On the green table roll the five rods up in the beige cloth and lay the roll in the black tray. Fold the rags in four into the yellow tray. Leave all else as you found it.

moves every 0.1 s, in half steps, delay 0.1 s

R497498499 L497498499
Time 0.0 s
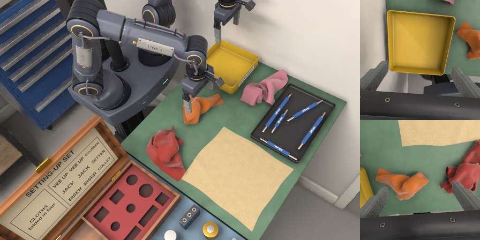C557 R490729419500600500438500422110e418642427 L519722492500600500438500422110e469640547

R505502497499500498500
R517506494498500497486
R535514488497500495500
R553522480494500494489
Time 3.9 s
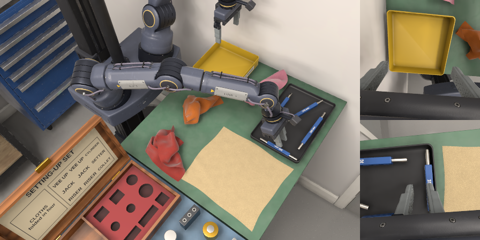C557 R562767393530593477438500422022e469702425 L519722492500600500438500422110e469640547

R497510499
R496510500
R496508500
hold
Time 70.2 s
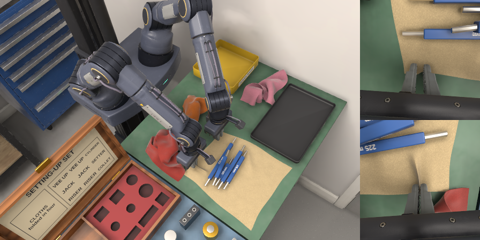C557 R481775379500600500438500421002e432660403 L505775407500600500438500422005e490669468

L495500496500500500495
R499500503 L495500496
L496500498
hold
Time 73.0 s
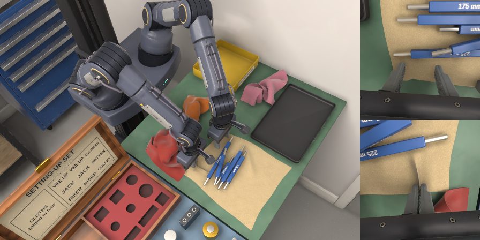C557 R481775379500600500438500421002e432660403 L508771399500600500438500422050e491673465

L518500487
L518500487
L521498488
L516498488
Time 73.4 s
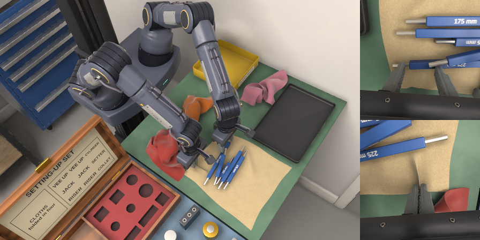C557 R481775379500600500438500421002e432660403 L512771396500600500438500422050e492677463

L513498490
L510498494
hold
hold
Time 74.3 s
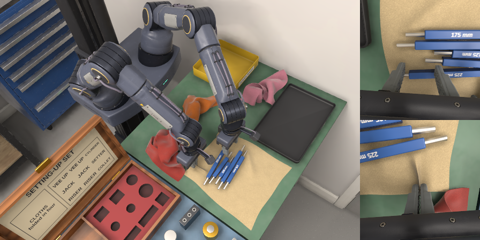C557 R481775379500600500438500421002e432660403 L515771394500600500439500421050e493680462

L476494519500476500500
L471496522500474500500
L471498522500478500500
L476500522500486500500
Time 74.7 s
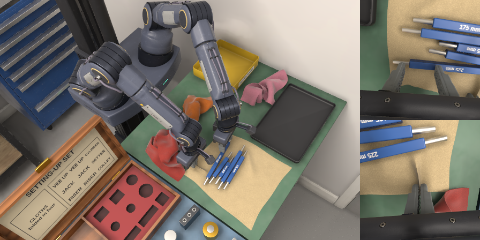C557 R481775379500600500438500421002e432660403 L510771397500600500453500412050e490675464

L478502518
L482506516
L487510513
L494514506
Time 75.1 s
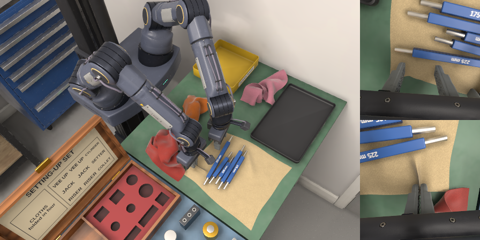C557 R481775379500600500438500421002e432660403 L506772400500600500455500410050e488672465

L500514500
L505510497
L509504495
L510500494
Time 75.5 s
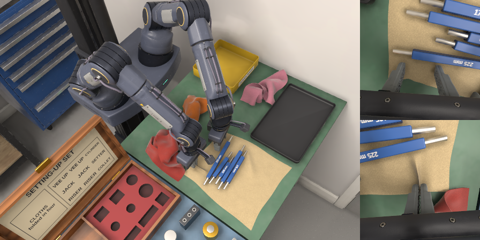C557 R481775379500600500438500421002e432660403 L507775399500600500455500410050e489674464

L510498494
L510498494
L510500494
L510498494
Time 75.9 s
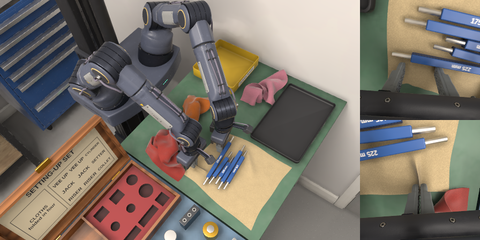C557 R481775379500600500438500421002e432660403 L509775398500600500455500411050e490676463

L503496501
L498494508
L490492518499504498500
L487490524500510500500
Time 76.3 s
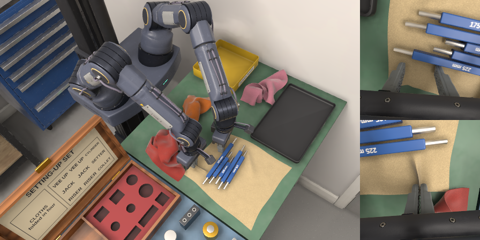C557 R481775379500600500438500421002e432660403 L510774398500600500455500411050e490676463

L481490530500518500500
L482492532500524500494
L482494527500524500500
L487496522500520500500
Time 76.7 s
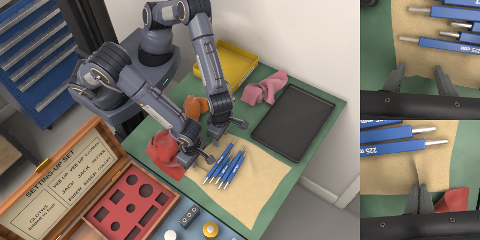C557 R481775379500600500438500421002e432660403 L506773404500600500444500417050e490670467

L492498514500512500500
hold
hold
hold
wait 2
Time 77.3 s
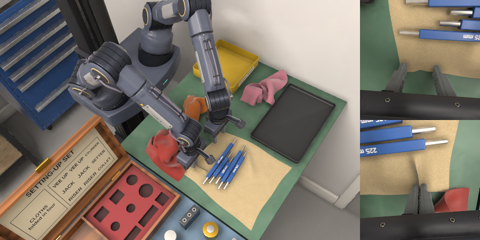C557 R481775379500600500438500421002e432660403 L505772406500600500438500422044e490668469

L499502503
L499504503
L499506503
L498508501
L498508501
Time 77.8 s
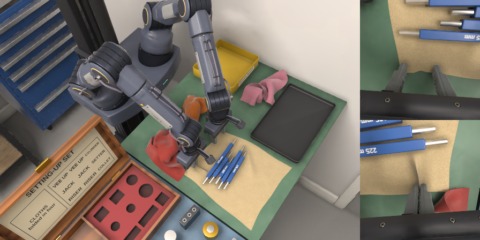C557 R481775379500600500438500421002e432660403 L505773406500600500438500422044e490669468

L499508503
L501506502
L499506503
hold
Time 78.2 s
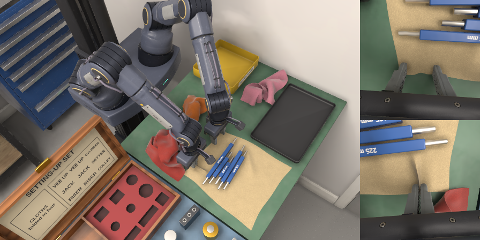C557 R481775379500600500438500421002e432660403 L505775406500600500438500422044e490670468

hold
L498502501500500500494
hold
hold
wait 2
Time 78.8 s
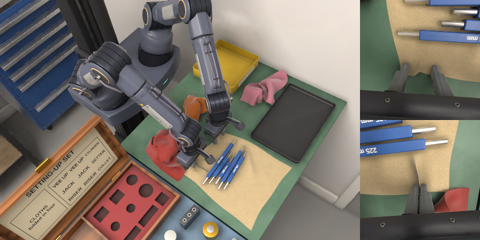C557 R481775379500600500438500421002e432660403 L505775406500600500438500422039e490670468

hold
L498502501500500500496
hold
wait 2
L498502501500500500495
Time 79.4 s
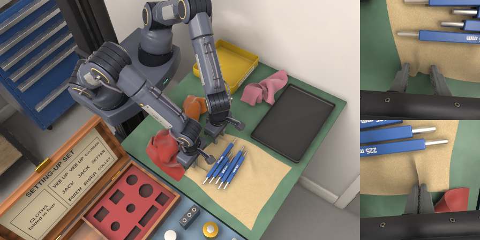C557 R481775379500600500438500421002e432660403 L505775406500600500438500422035e490670467

hold
hold
hold
L497502502500500500496
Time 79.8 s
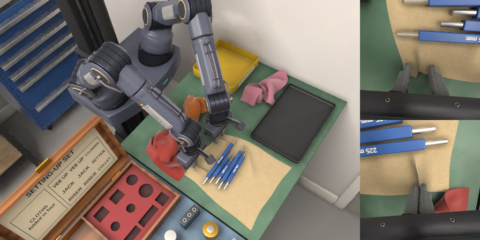C557 R481775379500600500438500421002e432660403 L505775406500600500438500422030e490670467

hold
hold
hold
L498502504500500500495
hold
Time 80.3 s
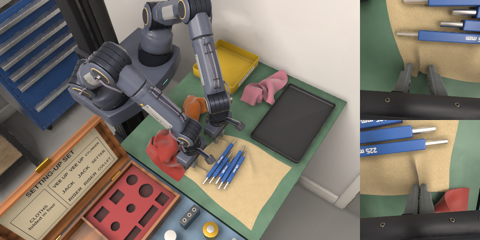C557 R481775379500600500438500421002e432660403 L505775406500600500438500422026e490670467

hold
hold
L498502501500500500496
hold
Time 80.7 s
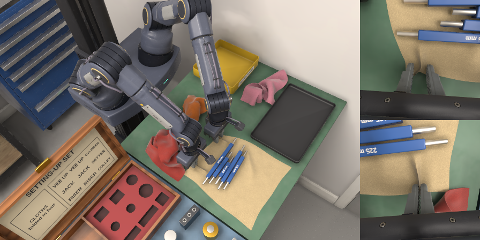C557 R481775379500600500438500421002e432660403 L505775406500600500438500422018e490670467

hold
hold
L497502502500500500495
hold
hold
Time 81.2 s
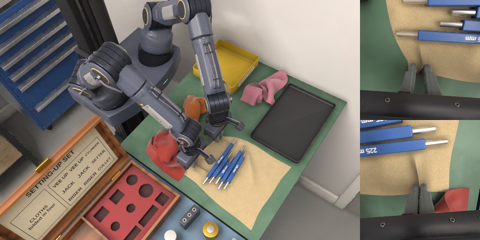C557 R481775379500600500438500421002e432660403 L505775405500600500438500421013e490670467

hold
L499502503500500500496
hold
L499502503
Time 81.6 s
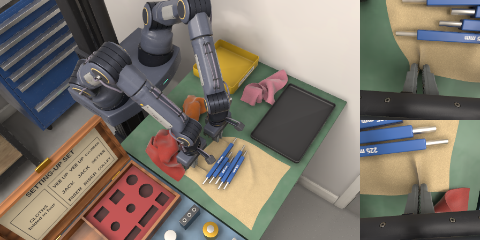C557 R481775379500600500438500421002e432660403 L505775405500600499438500422008e490670467

hold
L499502503500500500497
hold
L499502503502500499505
hold
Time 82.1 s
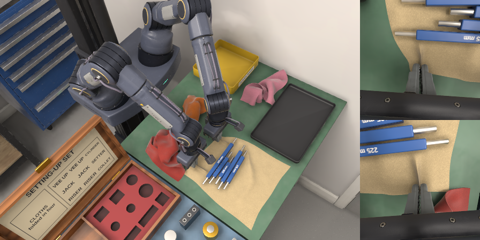C557 R481775379500600500438500421002e432660403 L505775405500600499438500422002e490670467

L500502504500500500495
L500502504
hold
hold
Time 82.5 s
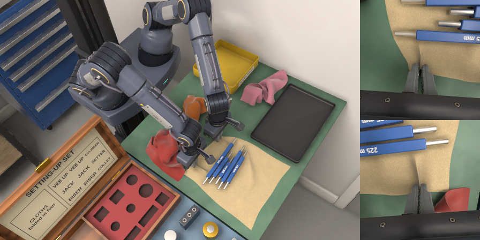C557 R481775379500600500438500421002e432660403 L505775405500600499438500422005e490670467

hold
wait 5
R499496498 L499498503
R501492497 L501494502
R502482496 L503486501
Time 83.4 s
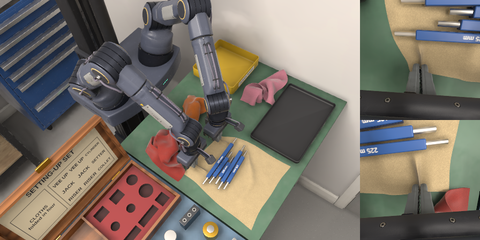C557 R481775379500600501438500421002e432660403 L505775405500600499438500422002e490670467

R502474496 L505478501
R506470494 L506474499
R509472492 L510474497
R513474487 L513476494
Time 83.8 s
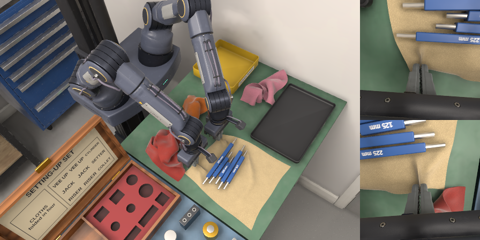C557 R483770378500600501438501421002e430659404 L506771404500600499438500422002e490669468

R515474486 L515478493
R517476485 L515480491
R518478484 L517482490
R519482481 L519486489502500499500
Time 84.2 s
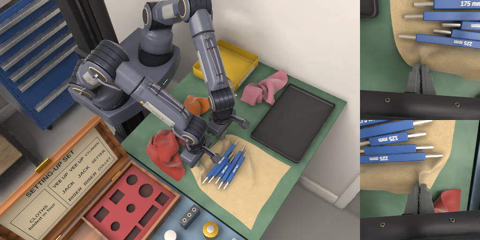C557 R486766375500600501438501421002e431659404 L509767402500600499438500422002e490669468

R519486481 L519488489
R521488480 L521492488
R524490481 L521494488
R524492481 L522496487
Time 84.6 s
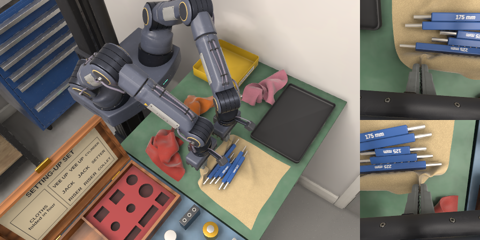C557 R491763371500600501438501421002e433662402 L513765398500600500438500422002e491672466

R521494480 L521498488
R519498481 L519500489
R519504481 L517502490
R520506483 L515504491
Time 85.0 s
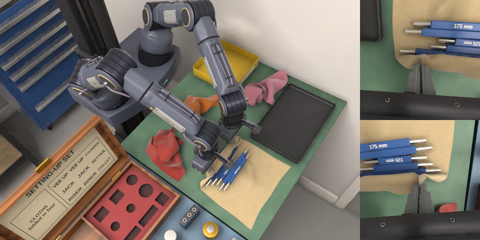C557 R496764368500600501438501421002e436665401 L517765395500600500438500422002e493676464

R520508483 L515506491
R518508484 L514506492
R514508485 L510506494
R510506489 L510504497
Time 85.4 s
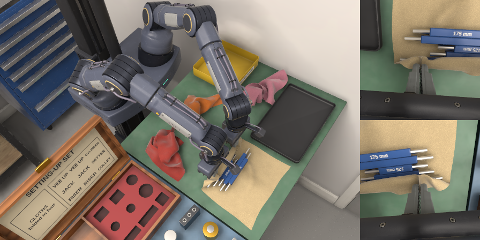C557 R499766365500600501438501421002e439669400 L519766393500600500438500422002e493679462

R505504492 L506502499
R502500496
hold
hold
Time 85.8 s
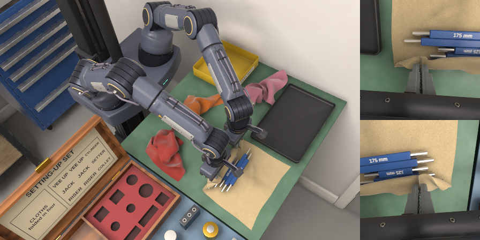C557 R501766364500600501438501421002e440671399 L520767392500600500438500422002e494681462

hold
hold
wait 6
R501500497 L503500501
R504502495 L506502499
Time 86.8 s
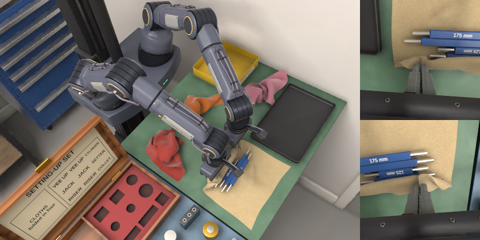C557 R501766364500600501438501421002e440671399 L520767392500600500438500422002e494681462

R506506491 L509506495
R508506490 L509508492
R508508490 L511508491
R511508491 L511506491
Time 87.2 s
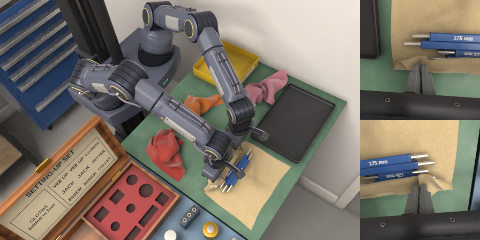C557 R502768362500600501438501421002e442673398 L522768391500600500438500422002e494684460

R511508491 L511506491
R511506491 L510506494
R506504494 L507504496
R505502497 L506502499
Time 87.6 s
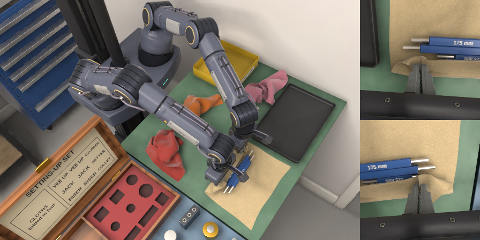C557 R505770360500600501438500421002e444677397 L525770389500600500438500422002e495689458

R502500499 L503500501
hold
hold
R498498501500502500510 L499498503500500500510
R498498501500502500508 L499498503500500500508
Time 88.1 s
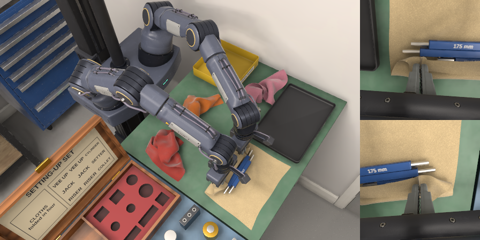C557 R505770360500600500438500421002e444678397 L525770388500600500438500422002e495690458

hold
hold
hold
hold
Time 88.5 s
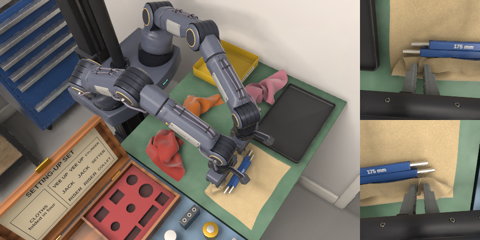C557 R505770359500600501437500422010e444678397 L526770388500600500438500422010e495691458

R499498503497498499514 L498498501500500500514
hold
R499498503500500500500
L498498504
